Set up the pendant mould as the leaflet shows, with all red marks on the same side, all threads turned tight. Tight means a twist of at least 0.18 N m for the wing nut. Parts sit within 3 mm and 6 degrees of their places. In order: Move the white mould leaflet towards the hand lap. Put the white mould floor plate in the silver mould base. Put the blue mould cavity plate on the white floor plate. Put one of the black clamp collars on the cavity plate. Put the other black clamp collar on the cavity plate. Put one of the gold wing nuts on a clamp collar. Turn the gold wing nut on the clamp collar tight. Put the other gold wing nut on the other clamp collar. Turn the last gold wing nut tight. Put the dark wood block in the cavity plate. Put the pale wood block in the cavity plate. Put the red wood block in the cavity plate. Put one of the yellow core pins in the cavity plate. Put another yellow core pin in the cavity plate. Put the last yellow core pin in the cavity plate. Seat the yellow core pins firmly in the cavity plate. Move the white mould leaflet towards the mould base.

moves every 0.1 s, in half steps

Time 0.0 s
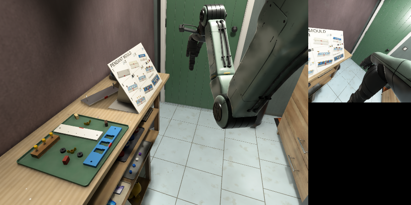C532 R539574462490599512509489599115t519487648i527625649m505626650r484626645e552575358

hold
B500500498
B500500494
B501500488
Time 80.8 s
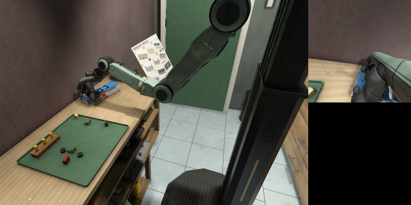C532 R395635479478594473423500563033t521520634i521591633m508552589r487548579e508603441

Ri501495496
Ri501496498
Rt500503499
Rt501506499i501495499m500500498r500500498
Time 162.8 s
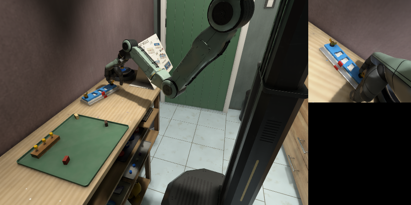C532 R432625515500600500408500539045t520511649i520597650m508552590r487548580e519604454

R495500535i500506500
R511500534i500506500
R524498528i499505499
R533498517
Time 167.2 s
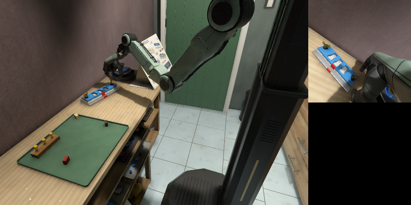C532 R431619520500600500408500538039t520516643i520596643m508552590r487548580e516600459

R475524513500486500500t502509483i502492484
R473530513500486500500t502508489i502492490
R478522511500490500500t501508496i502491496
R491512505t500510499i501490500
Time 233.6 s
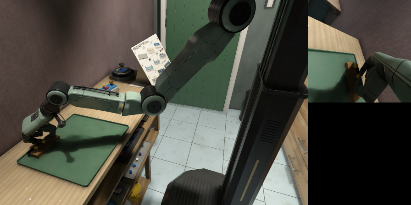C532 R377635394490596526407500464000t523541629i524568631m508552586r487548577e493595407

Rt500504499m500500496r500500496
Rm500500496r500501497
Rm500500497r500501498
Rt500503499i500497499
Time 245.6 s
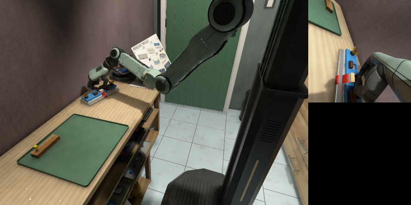C532 R407633505482596523406491466001t523541628i525569630m508553581r487549573e510599455

Rt499501500m500500503
Rm500500502
R501500502t500501500i500499500m500500499r500500499
Rt501500500i500500499m500500498
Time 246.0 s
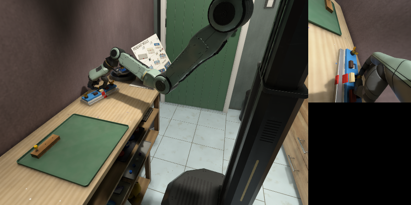C532 R407633505482596524406491466001t522540629i525569631m508552583r487549574e510599455

Rt501499500i500501500
Ri500501500
Rt500498500i500502500
Rt500496500i499504500
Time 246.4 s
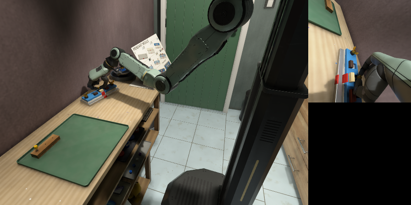C532 R407633505482596524406491466004t523539629i524571631m508553582r487549573e510599455

hold
Ri500502500
Rt500498500
hold
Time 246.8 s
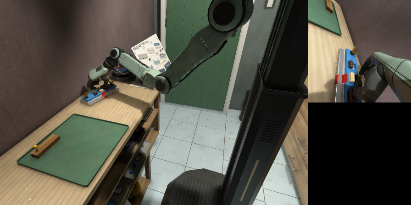C532 R407633505482596524406491466008t523536628i524574631m508553582r487549573e510599455

hold
R500500500t500497501i499503500m500500503r500500502
R500496500t500496501m500500505r500499504
R500486500i499503500m500500506r500499505
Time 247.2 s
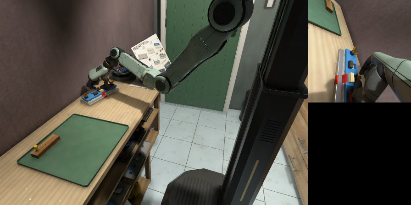C532 R407632505482596524406491466012t523533629i523576631m508552586r487549576e510599455

R500474500i500502500r500500504
R500462500t500501500m500500503
R498456494t500502500i500501500r500500502
R490462463
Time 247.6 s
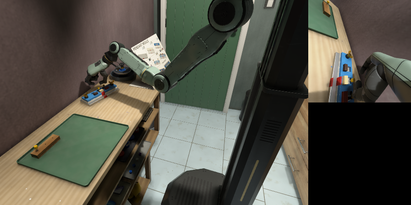C532 R407624504482595524406491466012t522534629i523578631m508552589r487548579e509598456

R480470427500498500500
R473478399498494507500
R471482385494492519500
R471486381491490530500
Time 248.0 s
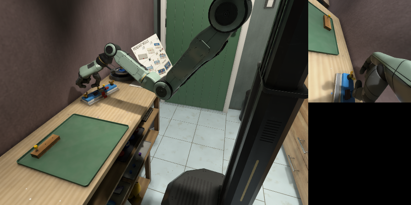C532 R401619481472594520409481462012t523534629i523578631m508552589r487548580e510602447

R474490382488486533500
R472496383488488527500
R469500380489492518500
R466500378490494509500
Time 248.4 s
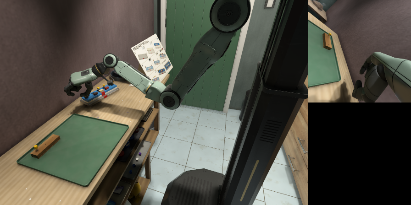C532 R394618454455589510417463458012t523534629i523578631m508552589r487548580e516608436

R467500380491496503500
R467500380494496500500
R465500381498498494500
R462502380506502481500
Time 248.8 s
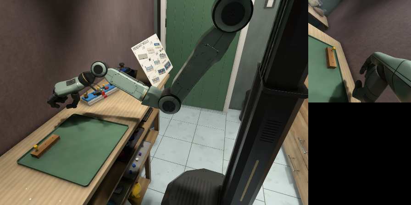C532 R386618428459591508416465458012t523534629i523578631m508552589r487548580e513608427

R462504378515506470500
R461504376520508464500
R461506376520508464500
R464514384515506474500
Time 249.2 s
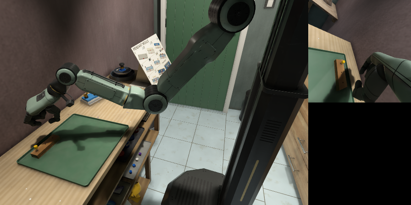C532 R378620401484596522409494460012t523534629i523578631m508552589r487548580e495598413

R469522394508502485500
R477522417504500492500
R486516444
R493510473
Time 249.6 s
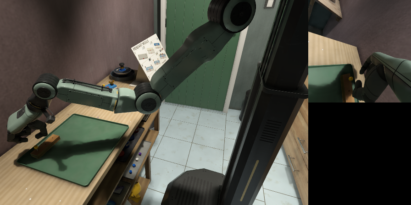C532 R374624384490596526408501461012t523534629i523578631m508552589r487548580e488590403

R497504492
hold
hold
hold
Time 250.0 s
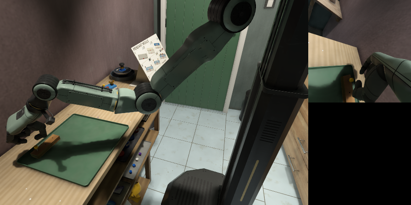C532 R374625384489596525408500460012t523534629i523578631m508552589r487548580e488590402

hold
hold
R501522502
R501544504t500501500i500498500
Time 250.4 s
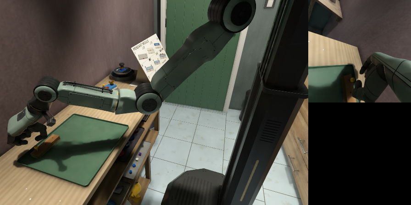C532 R374628384489596525408500460012t523534629i523578631m508552589r487548580e488590403

R503548503t500501499i500498499
R500538500t500503499i500497499m500500497r500500497
R500524500t500501500i500499500m499500500r499500500
Rt500501500i500498500m499500500r500500499
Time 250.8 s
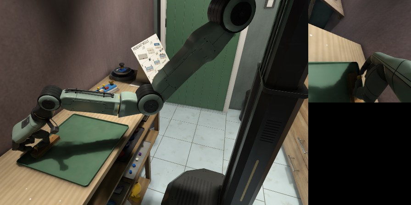C532 R374635384489596525408500460009t523536628i524576630m508552588r486548579e490592403

Rt500500501i500501501m500500502r500500501
Rt500500499i500499500m500500501
Rt500502499i501497499m500500497r500500498
Rt499502500i500497500m500500501r500500501
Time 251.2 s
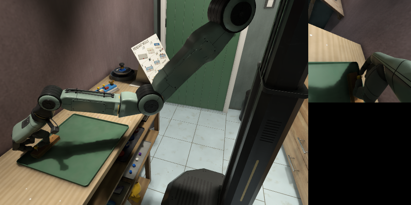C532 R374635385489596525408500460007t523537628i524574630m508552587r487548578e490592403

Rt499504501i500495501m500500501
Rt500503501i500496501
Rt500503500i500495500
Rt500503500i501494500
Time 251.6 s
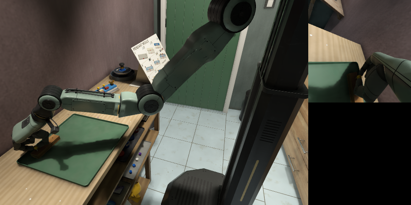C532 R374635385489596525408500460001t522540629i524569631m508552589r487548580e490592403

Rt500499499i500498499
Rt501501499i501497498m500500498r500500498
Rt501502498m500500496r500500496
Rt501504499i501497499
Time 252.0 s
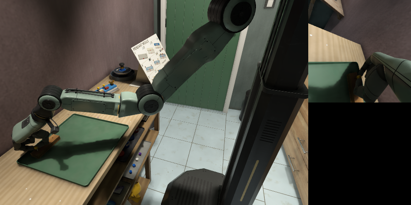C532 R374635385489596525408500460001t522540628i525568631m508552586r487548577e490592403

Rt500504499i500497499m500500496r500500496
Rm500500496r500500497
Rm500500496r500500497
hold
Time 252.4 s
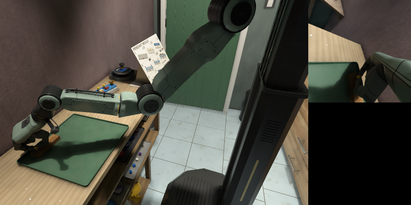C532 R374635385489596525408500460000t522541629i524568631m508552582r487548573e490592403

Rm500501498r500501498
R500496500
R500490500
R500484500
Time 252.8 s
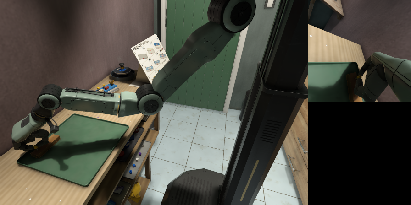C532 R374633385489596525408500460001t522541629i524568631m508553580r487549572e490592403

R500478500
R500470500
R501464504
R503452516
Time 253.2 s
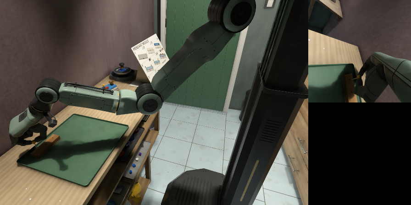C532 R375626385489596525408500460001t522541629i524568631m508553580r487549572e489591403

R507444535501500502500
R516448568497500505500
R526460599493500511500
R531476612485496524500
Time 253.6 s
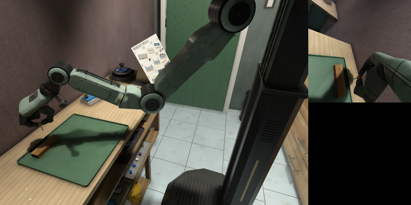C532 R378616402481596521409491460001t522541629i524568631m508553580r487549572e492595410

R532488610476490535500
R533494613475490538500
R533496620480494536500
R532500622491498524500
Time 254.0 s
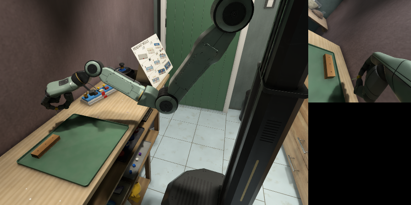C532 R384614426455589505418461458001t522541629i524568631m508553580r487549572e509606425

R530502623499502509500
R527502622504506501500
R527502620509506495500
R526502618510508486500
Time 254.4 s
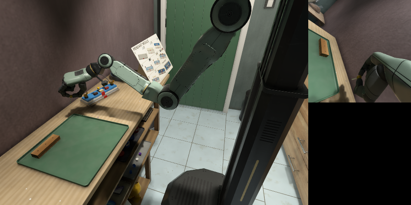C532 R391614453456589510416463459001t522541629i524568631m508553580r487549572e513607434

R522504619512512473500
R522508619514514466500
R522508617515514463500
R522510613511512471500
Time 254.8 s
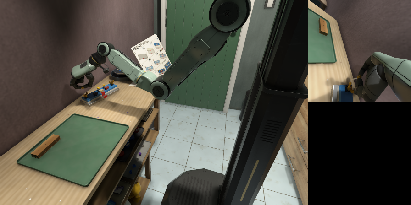C532 R396616480479595522407488465001t522541629i524568631m508553580r487549572e505600444

R523512608506508485500
R520522586503504495500
R514528554
R507524527502502499500
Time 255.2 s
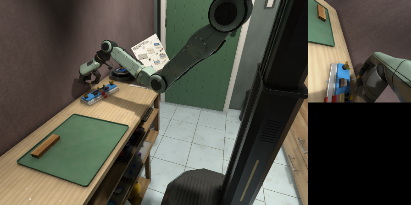C532 R400621496484596523406492468001t522541629i524568631m508553580r487549572e504596452

hold
R500502500
hold
hold
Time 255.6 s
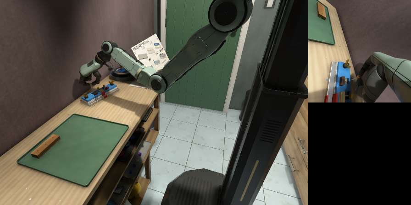C532 R400622497484596524405493468001t522541629i524568631m508553580r487549572e504596453

hold
hold
R503510497504498505500
R507520496507496508500
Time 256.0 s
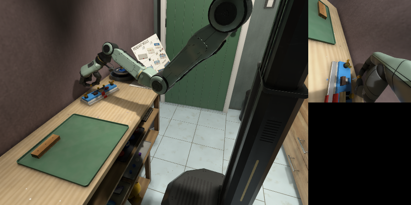C532 R401624496482595526406491467001t522541629i524568631m508553580r487549572e505597452

R508526497
R504526499503498503500
R500524500
R498518501500500500500
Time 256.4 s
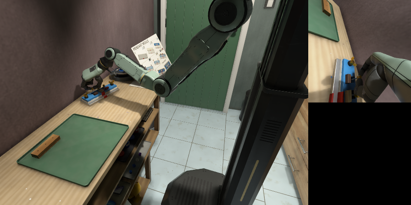C532 R401629496480594527407490466001t522541629i524568631m508553580r487549572e508600450

R498512501
R498506501
R498504501
R498504501
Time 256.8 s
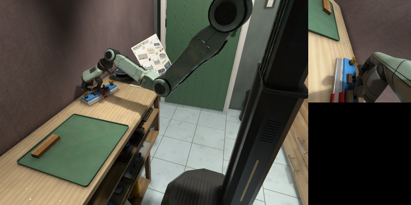C532 R401630497480594527407490466001t522541628i524568631m508553580r487549572e508600450

R498504501
R500506500
hold
hold
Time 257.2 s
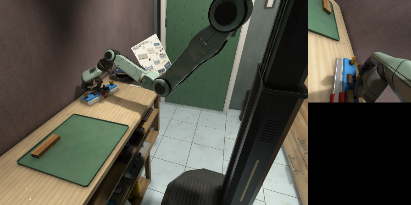C532 R401631497480594527407490466001t522541628i524568631m508553580r487549572e508600450

hold
R502498499
R502490499500498500500
R500478500
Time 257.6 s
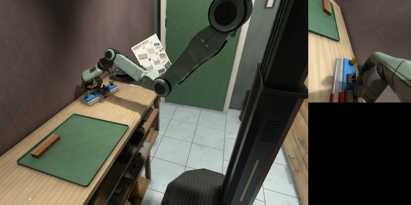C532 R401629496480594527407490465001t522541628i524568631m508553580r487549572e508600450

R499466503
R497464503
R495468504
R497482503
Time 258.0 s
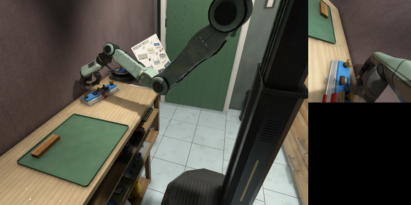C532 R400622497479594527407490465001t522541628i524568631m508553580r487549572e506598451

hold
R500500500
Rt502503499r500501499
hold
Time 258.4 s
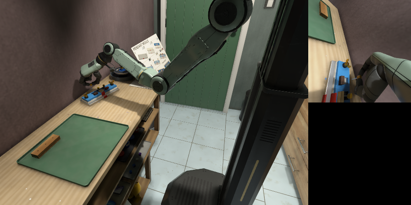C532 R400622497480594527407490465001t522541629i524568631m508553580r487550571e506598452

hold
R503510497
R504522494502500499500
R505528496
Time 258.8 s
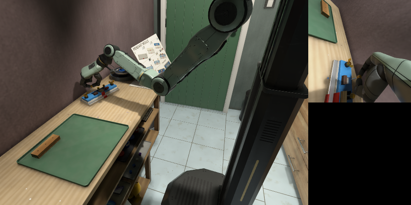C532 R401625496480594528407490465001t523541629i524568631m508553580r487550571e507599451

R504528499
R502522499
R500518500
R498512501
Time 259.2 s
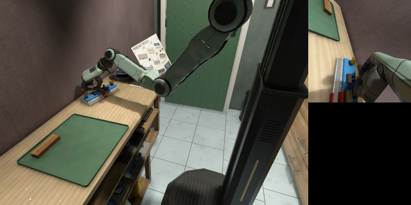C532 R401630496480594527407490465001t523541629i524568631m508553580r487550571e508600450

R498508501
R496504501
R498504501
R500506500
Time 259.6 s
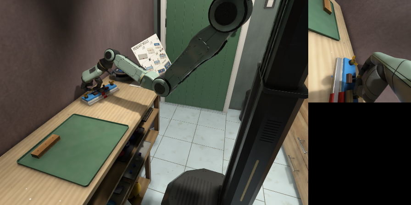C532 R400631497480594528407490465001t523541628i524568631m508553580r487550571e508600450

hold
R500506500
Rt500502500i501497498
hold
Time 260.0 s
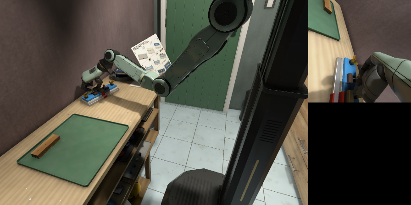C532 R400631497480594528407490465001t523541629i525568630m508553580r487550571e508600450

hold
R502496499
R502488499
R500476500i500498500r500500501
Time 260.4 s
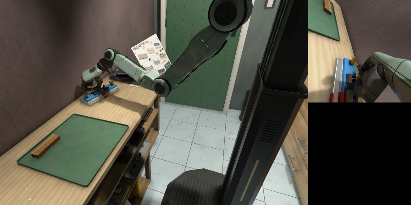C532 R401629497480594527407490465001t523540629i525568630m508553580r487550571e508600450

R498468501m500500501
R497466503i500498499r500499502
R495468504
R497480503
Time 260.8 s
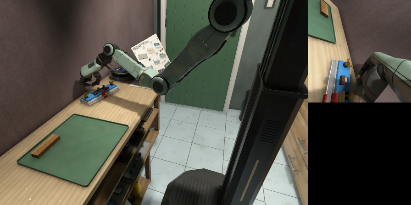C532 R400622497480594528407490465001t523540629i525568631m508553581r487549573e506598451

hold
R500500500
hold
hold
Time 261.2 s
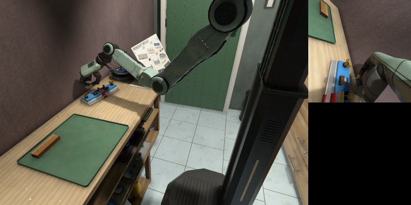C532 R400622497480594528407490465001t523540629i525568631m508553581r487549573e506598452

R502512499504500501500
R506522500507500502500
R508528497
R504526499
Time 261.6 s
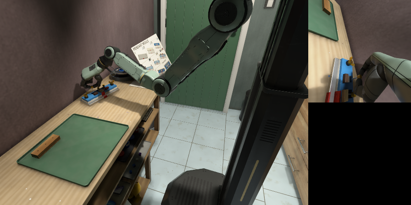C532 R401627497479593530407491465001t523540629i525568631m508553581r487549573e508600450

R502524499
R500518500
R498512501
R496508501
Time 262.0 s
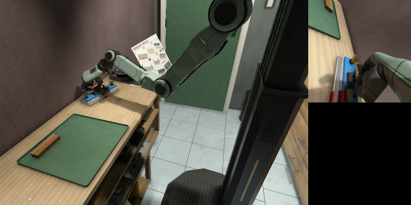C532 R401631497479593530407491465001t523540629i525568631m508553581r487549573e509601449

R496504501
R498504501
hold
R500506500
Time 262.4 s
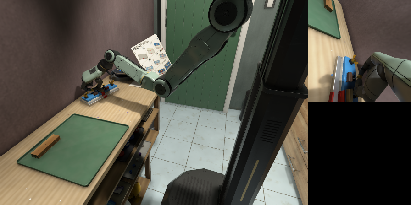C532 R400631497479593530407490465001t523540629i525568630m508553581r487549573e509600449

hold
hold
Ri500498500m500500501
Rt499501499
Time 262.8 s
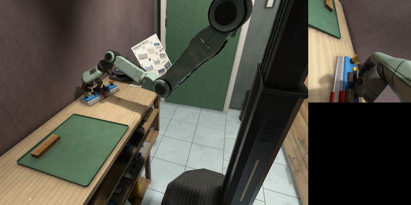C532 R400632497479593530407491465000t523543628i525566630m508553581r487549573e509600449

Rt499503500i500499501m500499508r500499507
Rt499504501i500497501
Rt500504501m500500506
Rt500500501i500503500
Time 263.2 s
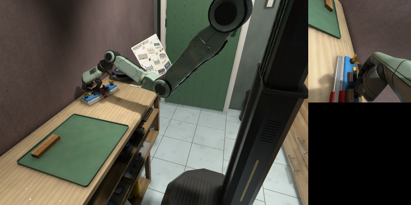C532 R400632497479593530407491465000t522546629i525563631m508552589r487548580e509600449

R500494500t500499500
R500488500
R500478500
R500472500
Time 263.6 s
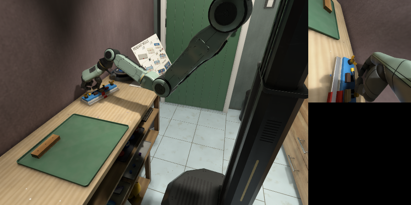C532 R400628497479593530407490465000t522545629i525567631m508552589r487548580e508600450

R500466500
R499470498497506499500t500498500i499502500
R498484494492522496500t500494500i499506500
R494498489487540492500t500491500i499509500
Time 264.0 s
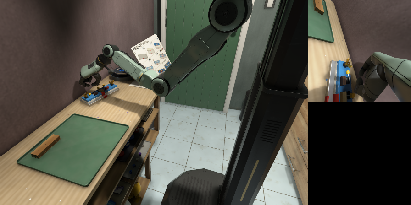C532 R400624497484595528403491476001t522542629i524571631m508552589r487548580e507599450

R492504484480552492500
R492504484479560494500
R495504485477562495500
R495504485476562497500
